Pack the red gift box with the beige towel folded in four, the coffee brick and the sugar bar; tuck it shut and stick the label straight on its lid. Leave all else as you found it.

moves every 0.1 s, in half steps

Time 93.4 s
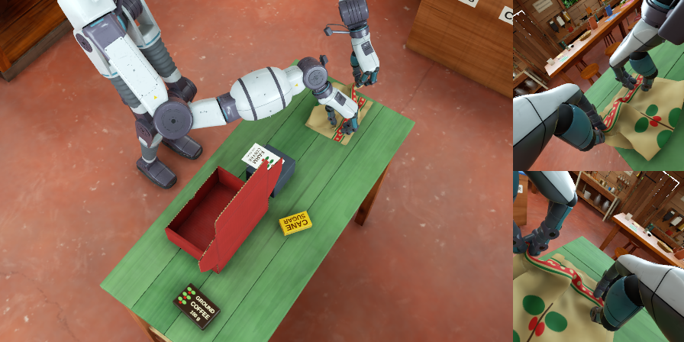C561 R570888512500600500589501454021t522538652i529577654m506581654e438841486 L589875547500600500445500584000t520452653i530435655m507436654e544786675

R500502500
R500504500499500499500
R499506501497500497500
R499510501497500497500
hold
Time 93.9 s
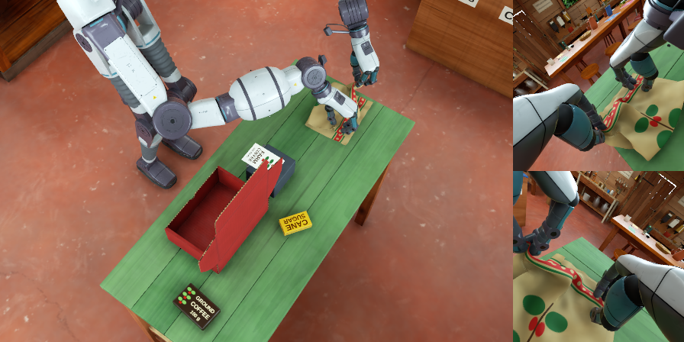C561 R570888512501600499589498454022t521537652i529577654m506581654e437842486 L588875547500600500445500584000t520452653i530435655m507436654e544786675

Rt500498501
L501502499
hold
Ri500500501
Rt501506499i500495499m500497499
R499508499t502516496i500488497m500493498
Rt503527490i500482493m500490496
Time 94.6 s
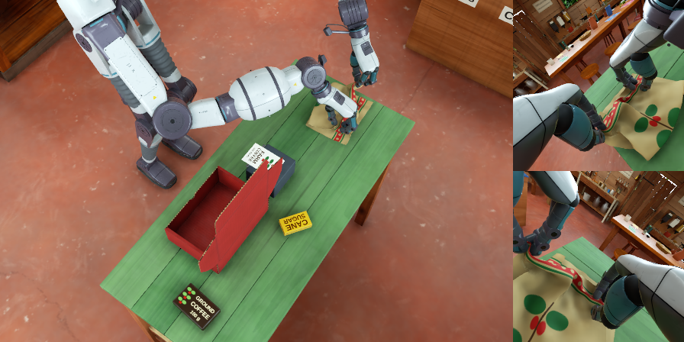C561 R570888512501600499589499454007t522546651i529570652m506576653e437842486 L588875547500600500445500584000t520452653i530435655m507436654e544786675

R501506499t503526490i500483494m500491497
R501502499t502517493m500493498
hold
Rt503514495i499488496m501496499
Rt503515494i499487495m501495499
Ri499486495
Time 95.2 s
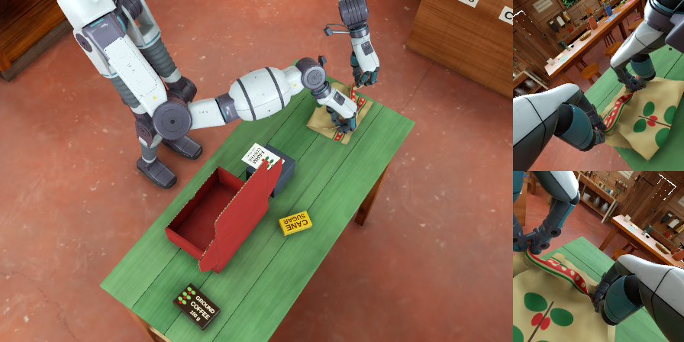C561 R570889512501600499589498454000t521555648i529567652m506569652e437842486 L589875547500600500445500584000t520452653i530435655m507436654e544786675

Rt503516493i500485494m500494498
Rt503517493m500494498
Ri499485494m500494498
R500500500t503518493i498485494
Rm500493498
Rt504519492i500484493
Ri500483493
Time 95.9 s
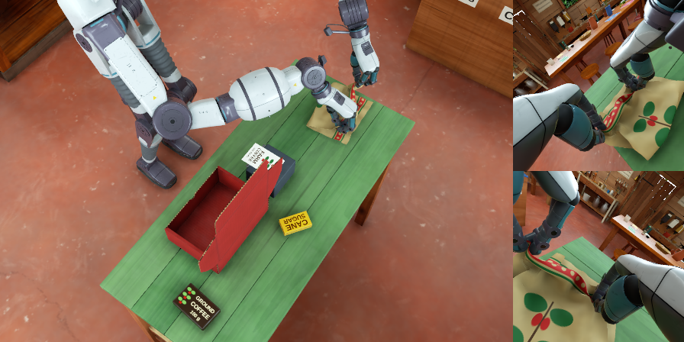C561 R570888512501600499589498454000t521555649i530566653m505568653e437842486 L589875547500600500445500584000t520452653i530435655m507436654e544786675

R500502500t504520492i499483493m501493497
hold
Ri498483492m501492496
Rt504521491i499482492
hold
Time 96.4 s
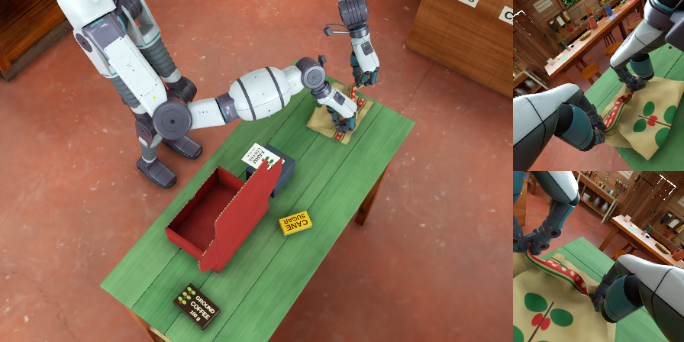C561 R570888512501600499589498454000t521555650i528566654m505568653e437842486 L588875547500600500445500584000t520452653i530435655m507436654e544786675

Ri501481492
hold
Rm501491496
hold
hold
R499482499 L501488499
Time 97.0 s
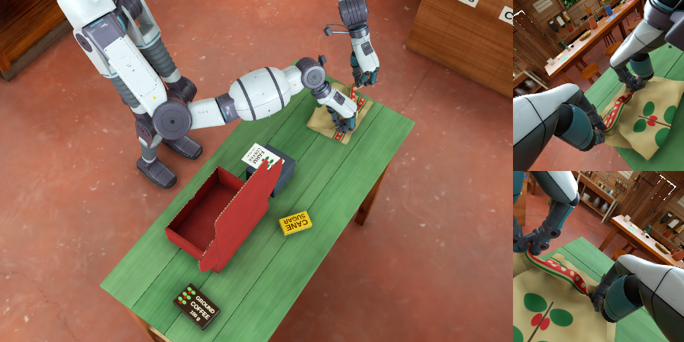C561 R570888512501600499589498454000t521555650i530565654m505568653e437842486 L588875547500600500445500584000t520452653i530435655m507436654e544786675

R499460499 L504476496e503484500
R499446499t504522490 L503468495
R496448498 L502472496
R496450498e505482485 L502474496
R500450497e507478483 L505470493
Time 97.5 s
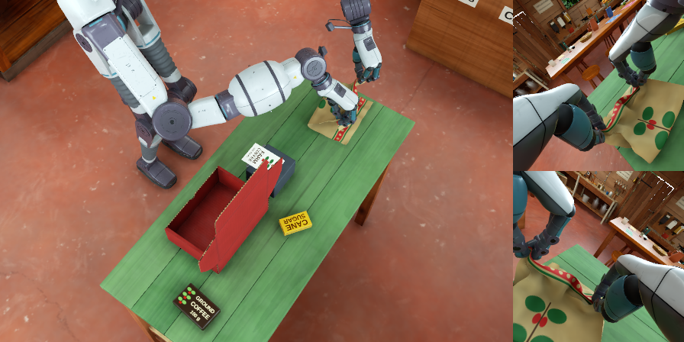C561 R569876511502600499589498454000t521555650i530565654m505568654e438839483 L589868546500600500445500584000t520452653i530435655m507436654e545782675

R500450494500500500500 L505470490
R499452490 L505468488
R500444482 L505458482500496500500
R502434475 L507446475500494500500
R503432468e510466475 L510442469500494500500
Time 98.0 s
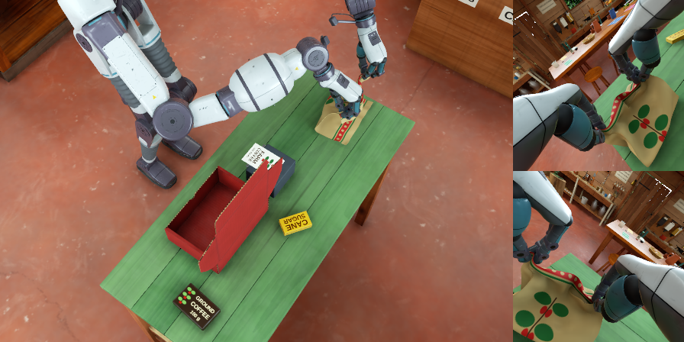C561 R570860507502600499589498454000t521555650i530565654m505568654e440833479 L591857542500600500443500582000t520452653i530435655m507436654e546779673

R502436463501500501500e510464475 L512440465500494500500e513476472
R505434461e510464478 L509438462500494500500
R505432461e511464479 L509436462500492500500
R504434462e510464481 L509438465500492500500
R504434462e510464481 L511438464501494499500
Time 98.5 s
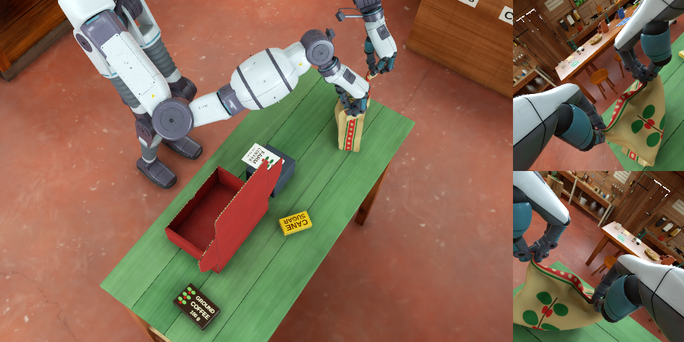C561 R571843497501600499589498454000t521555650i530565654m505568654e443823473 L593840532500600500438500578000t520452653i531435655m507436654e549773665

R504432462 L511436464501494499500
R502436460500500503500 L508440464500494500500
R504434459 L511438464499492499500
R505432463 L511436464499492499500
R505434463 L509438465500494500500e508470461
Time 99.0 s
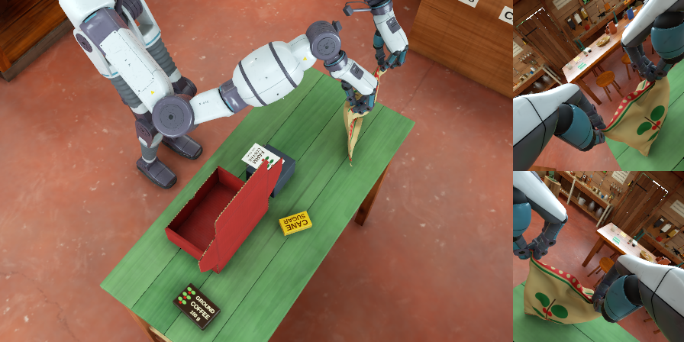C561 R572824487501600499589499454000t521555650i530565654m505568654e446813468 L596823523500600500433500574000t520452653i531435655m507436654e552768656

R504434462 L511436464500494500500
R502434460 L511436464501494499500
R504436462e508454485 L509440465501494499500
R504434462501500501500 L511438464500492500500
R504436465 L511440467499492499500
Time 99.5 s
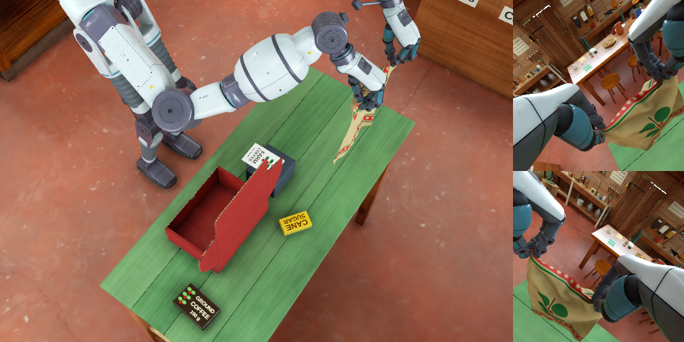C561 R573806476500600500589500454000t521555650i530565654m505568654e449801465 L599806513500600500429500570000t520452653i531435655m507436654e553760645

R503462479 L506466479
L502488493
hold
hold
hold
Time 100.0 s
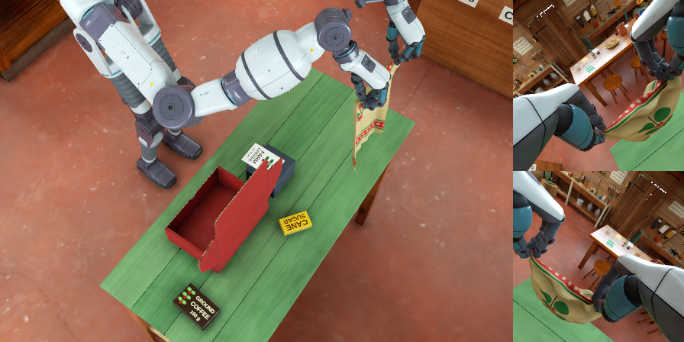C561 R573801473500600500589500454000t521555650i530565654m505568654e450798464 L600802510500600500427500569000t520452653i531435655m507436654e553758641

hold
R499500499 L499500499
R499500499 L499498499
hold
hold
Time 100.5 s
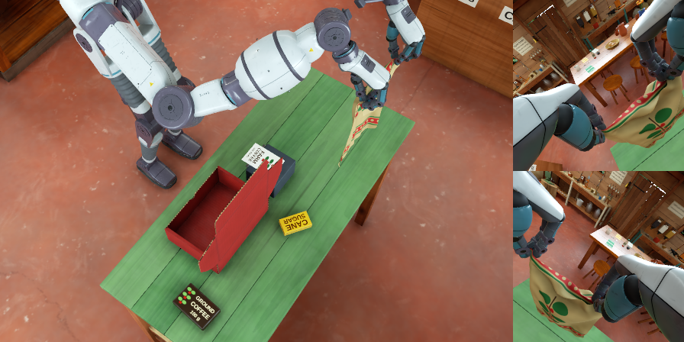C561 R573801473500600500589500454000t521555650i530565654m505568654e449798464 L599801510501600500427500569000t520452653i531435655m507436654e553758641

hold
hold
hold
hold
hold
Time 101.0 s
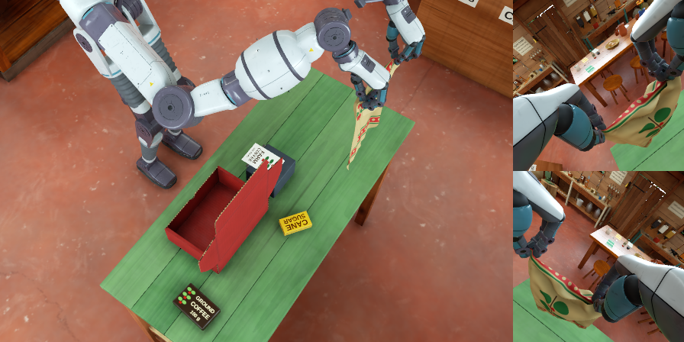C561 R573801473500600500589500454000t521555650i530565654m505568654e449798464 L599801510501600500427500569000t520452653i531435655m507436654e553758641

hold
hold
hold
hold
hold
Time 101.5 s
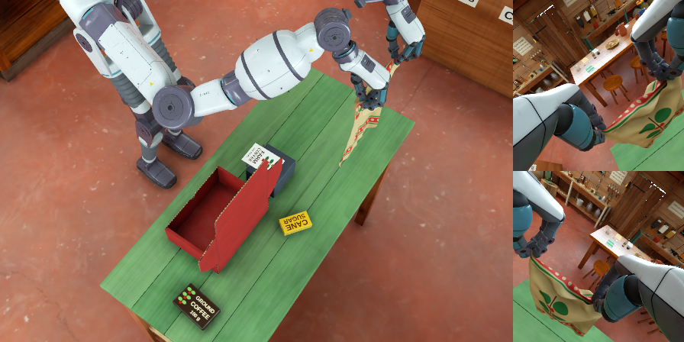C561 R573801473500600500589500454000t521555650i530565654m505568654e449798464 L599801510501600500427500569000t520452653i531435655m507436654e553758641

hold
hold
hold
hold
hold
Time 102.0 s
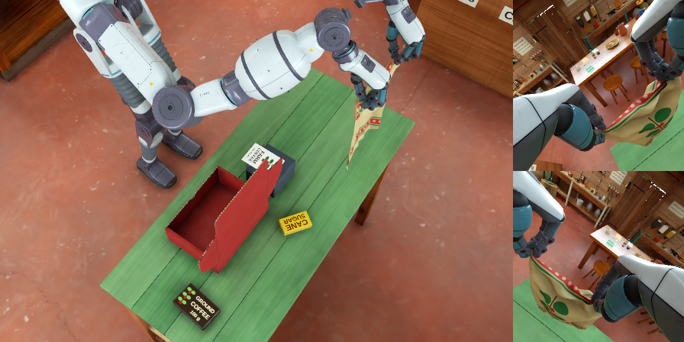C561 R573801473500600500589500454000t521555650i530565654m505568654e449798464 L599801510501600500427500569000t520452653i531435655m507436654e553758641

hold
hold
hold
hold
hold
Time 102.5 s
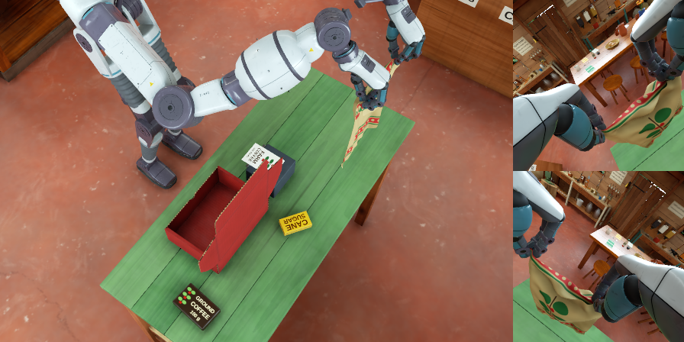C561 R573801473500600500589500454000t521555650i530565654m505568654e449798464 L599801510501600500427500569000t520452653i531435655m507436654e553758641

hold
hold
hold
hold
hold
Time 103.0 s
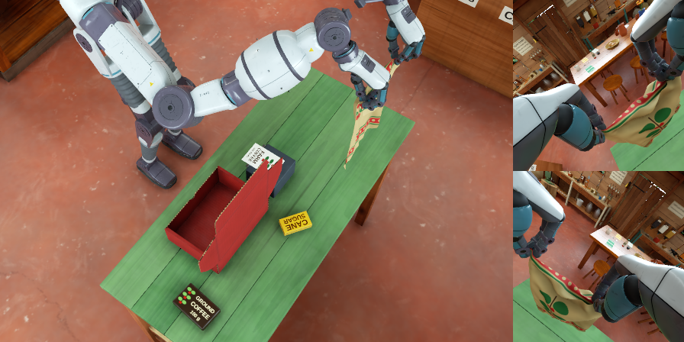C561 R573801473500600500589500454000t521555650i530565654m505568654e449798464 L599801510501600500427500569000t520452653i531435655m507436654e553758641

R490520509 L491522511e499502514
R479542521 L479542521
R474554528 L474552528
R476546527 L474546528
R476546524 L474546525
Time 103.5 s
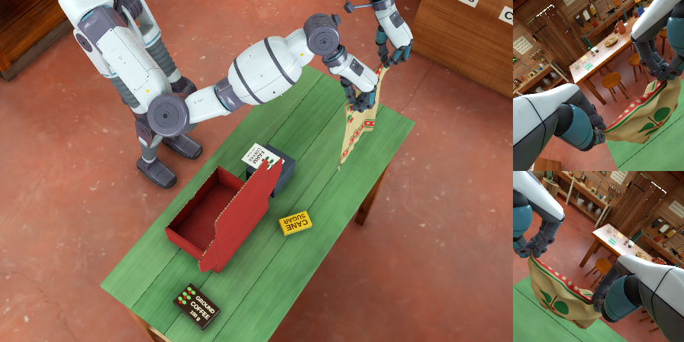C561 R567812479500600500589500454000t521555650i530565654m505568654e445806464 L594812516501600500427501569000t520452653i531435655m507436654e553762648

R474550525 L473550527500500503500
R469548528 L469548528e497514532
R464546529e469534492 L463546530
R458544531 L457542530
R456538531 L456540531
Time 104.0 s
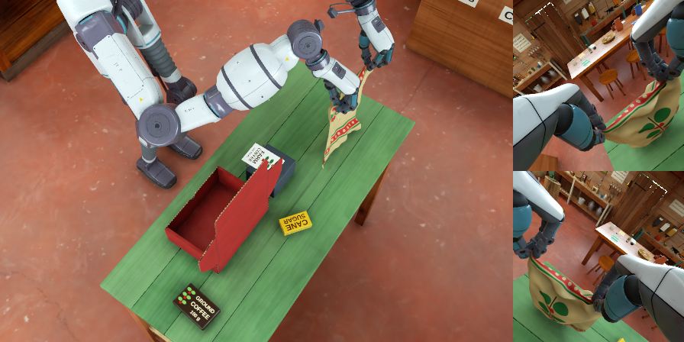C561 R558825487500600500589499454000t521555650i530565654m505568654e437816463 L584824524500600500427501569000t520452653i531435655m507436654e551767658

R454544533 L454544533
R456544531 L454544533
R456544531 L456542531
R456544531 L456544531e491510532
R457542533 L454542530
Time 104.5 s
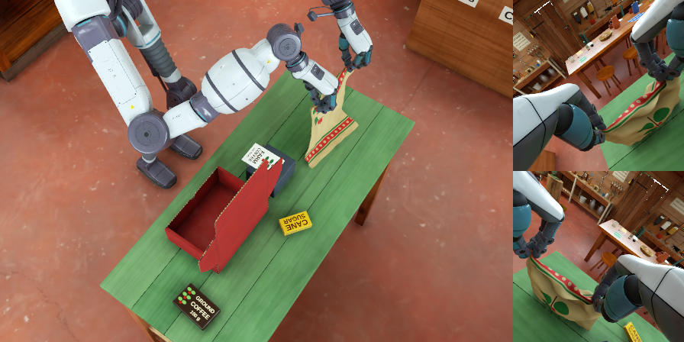C561 R546837496500600500589500454000t521555650i530565654m505568654e427827463 L572836533500600500427500569000t520452653i531435655m507436654e549771667

R456540531e465526499 L456542531
R456542531e463526498 L454544533
R456542531 L455542534
R455544534 L454544533
R456542531 L456542531
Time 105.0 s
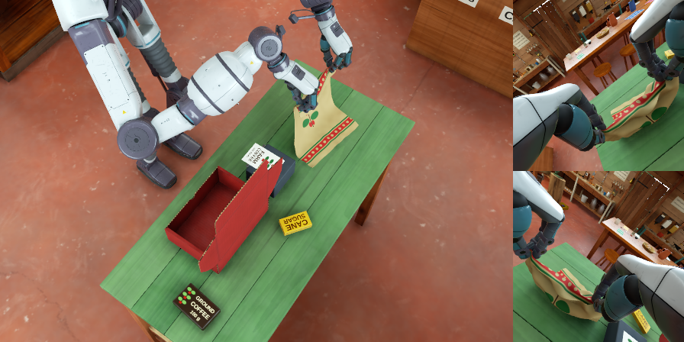C561 R533848505500600500589500454000t521555650i530565654m505568654e417834463 L560848542500600500427500568000t520452653i531435655m507436654e546776675

R456542531 L456542531
R456544531 L454542530e489512523
R456544531 L454542533e489510523
R456542531 L454542533e489514523
R454544533 L454544533501502501500e487518522
